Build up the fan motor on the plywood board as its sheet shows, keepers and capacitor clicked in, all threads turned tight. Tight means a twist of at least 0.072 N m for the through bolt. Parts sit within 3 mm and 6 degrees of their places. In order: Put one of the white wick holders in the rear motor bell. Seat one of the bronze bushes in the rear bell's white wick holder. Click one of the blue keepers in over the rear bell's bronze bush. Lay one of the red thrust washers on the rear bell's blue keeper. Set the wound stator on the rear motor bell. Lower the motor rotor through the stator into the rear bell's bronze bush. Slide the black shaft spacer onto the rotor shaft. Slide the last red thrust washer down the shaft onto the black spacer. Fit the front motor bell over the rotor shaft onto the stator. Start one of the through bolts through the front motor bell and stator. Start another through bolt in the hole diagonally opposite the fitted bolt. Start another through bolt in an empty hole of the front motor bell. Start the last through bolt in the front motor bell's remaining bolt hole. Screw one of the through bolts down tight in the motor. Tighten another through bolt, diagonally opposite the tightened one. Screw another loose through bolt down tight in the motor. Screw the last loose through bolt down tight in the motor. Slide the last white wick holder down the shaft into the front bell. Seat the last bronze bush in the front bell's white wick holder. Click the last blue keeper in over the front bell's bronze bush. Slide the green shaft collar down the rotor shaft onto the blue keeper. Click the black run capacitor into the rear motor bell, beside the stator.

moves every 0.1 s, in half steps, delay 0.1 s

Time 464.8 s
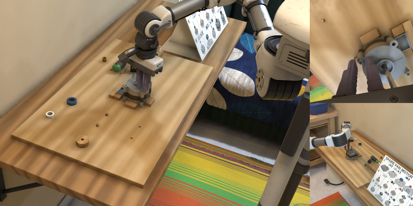C537 R508697535500600500422500562016e586620578

R500434500500500500507e509506504
R500430504500496500500e509504504
R502432511500488500500e513494499
R504448528500470500500
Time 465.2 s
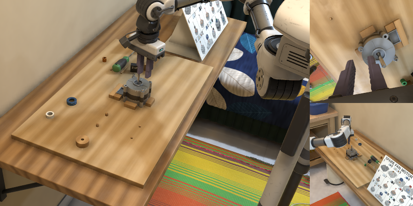C537 R509682536500600500420500560023e588619578

R507472549500450500500
R510492573500432500500
R513502590500418500500
R515510593499408498500
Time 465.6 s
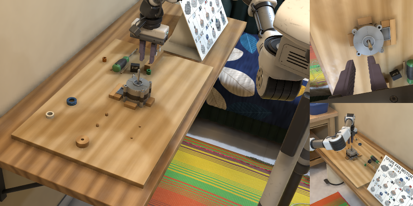C537 R510677548500600500403500524023e594621580

R514516591502404499500
R513520594502402499500
R515522598500404500500
R516522595500406500500
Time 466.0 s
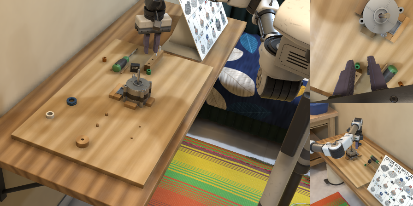C537 R513680568500600500410500456023e601631583

R514522589500408500500
R513520587502406499500
R514520591500402500500
R514522596501402502500
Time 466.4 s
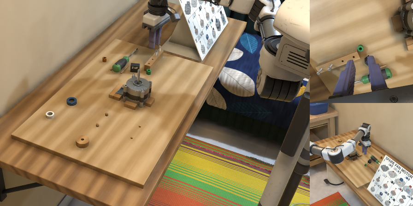C537 R516685587501600500457500409023e605639584

R515522593501402502500
R511522579500404500500
R508522562500412500500
R505528545502444499500
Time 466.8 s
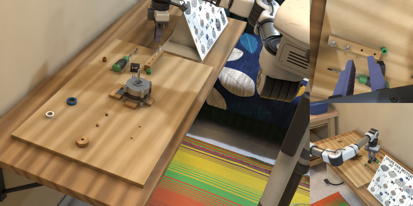C537 R518690605500600499526499403023e606643585

R505534532503478501500
R502540520e501526502
R502538511500500500500e503526501
R500524504
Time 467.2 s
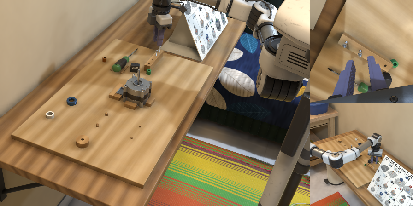C537 R519697611500600500542500409023e606647585

hold
hold
hold
R500514500
R500528500
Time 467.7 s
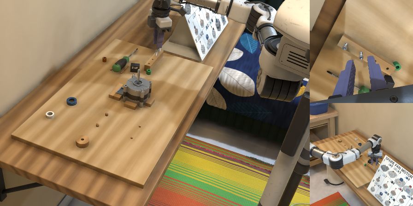C537 R519699612500600500542500409023e606649585

R500532500
R500526500
R500516500
hold
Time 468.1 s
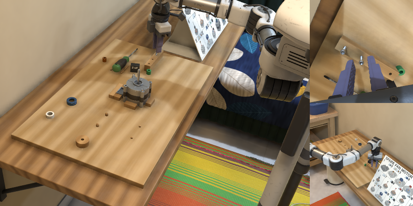C537 R519705612500600500542500409023e606652585

hold
R500500500500500500477
hold
hold
hold
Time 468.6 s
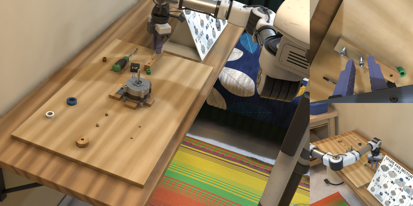C537 R519706612500600500542500409020e606652585

hold
hold
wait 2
R500478500
R499458498
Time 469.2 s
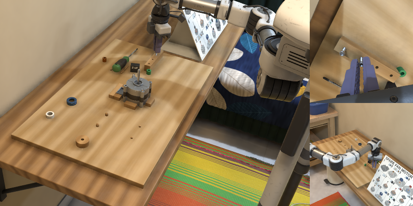C537 R519705612500600500542500409008e606652585

R499440494
R496438489500496500500
R491444477500478500500
R487456461500458500500
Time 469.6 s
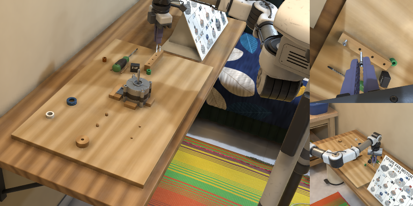C537 R519693610500600500544500410008e605647585

R479468443500434500500
R472476428499416498500
R471480418499406498500e483482498
R469480414497404499500e482472497
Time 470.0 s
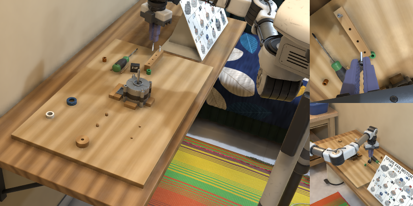C537 R514687597500600501583500444008e603643585

R469480414497404499500
R471480418500406500500
R470482420500412500500
R471482422497416499500e469478495
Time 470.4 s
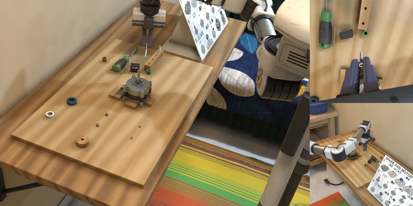C537 R508682579500600501599500510008e598639584

R470482416497414499500e463466492
R468482412500408500500
R468486412500406500500
R470492416499406498500
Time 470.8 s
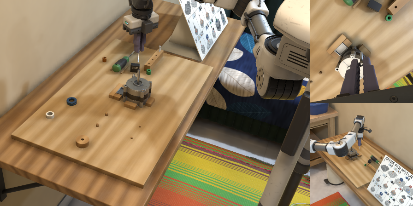C537 R501679561500600501573500568008e590634583

R473496421499406498500
R475502429498412501500
R480514445498434501500
R484526461500458500500
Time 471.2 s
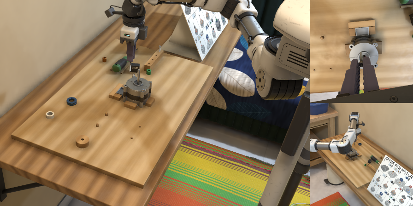C537 R496678545500600500516500599008e579636581

R491536477500480500500
R496538489
R500524496
R499508498
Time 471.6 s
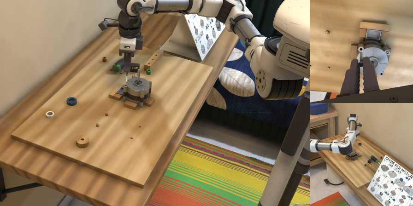C537 R494685541500600500503500600008e575640581

hold
hold
R500502500
R499506503
R499510503
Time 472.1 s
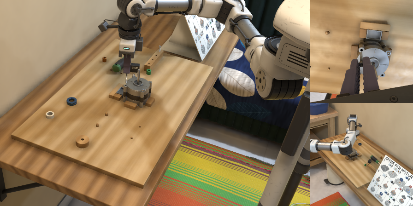C537 R494686541500600500504500600008e575640581

R498512501
R500512500
R500510500
R500510500
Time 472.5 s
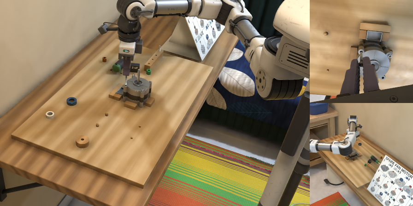C537 R494688541500600500504500600008e575641581

R500512500
R500512500
R500512500
R500510500
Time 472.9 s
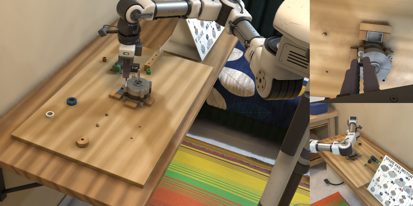C537 R494691541500600500504500600008e575643581

R500510500
R500510500
R500512500
R500512500
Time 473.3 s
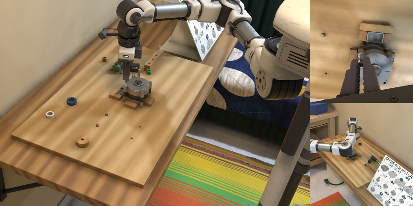C537 R494693541500600500504500600008e575644581

R500510500
R500510500
R500512500
R500512500
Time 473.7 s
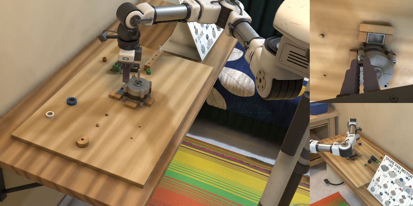C537 R494695541500600500504500600008e575645581

R500510500
R500510500
R500512500
R500512500
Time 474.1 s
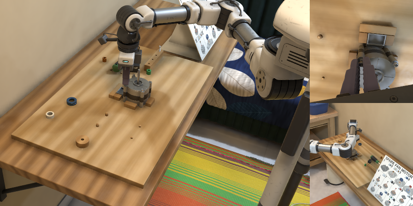C537 R494698541500600500504500600008e575646581

R500510500
R500508500
hold
R500500500
